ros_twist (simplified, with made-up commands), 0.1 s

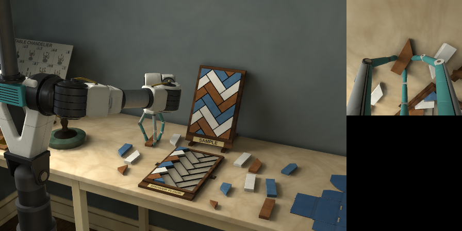R 653 -135 16, 0 1 -100, 15 -99 -1, 46, tips 0 -29 200, 25 16 200, -25 16 200. Base. Camera -964 -1072 916, 82 42 -38, 46 -89 0

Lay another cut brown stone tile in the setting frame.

twist: {linear: {x: -0.001, y: -0.003, z: -0.004}, angular: {x: 0.00, y: 0.00, z: 0.00}}
gripper: {position: 0.030}
thumb: {thumb_x: 0.000, thumb_y: 0.050, thumb_z: -0.015}
index: {index_x: -0.059, index_y: -0.040, index_z: -0.016}
middle: {middle_x: 0.059, middle_y: -0.050, middle_z: -0.016}
cmd_vel: {linear: {x: 0.000, y: 0.000}, angular: {z: 0.00}}
